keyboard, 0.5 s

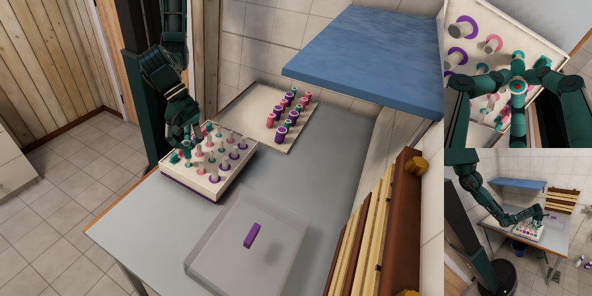R -88 485 532, 2 100 -2, -84 3 53, 16, tips 0 -17 151, 13 8 150, -14 8 151. Base. Camera 1468, 3 68 73, 100 -4 0

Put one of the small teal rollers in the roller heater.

> f31 s1 x15
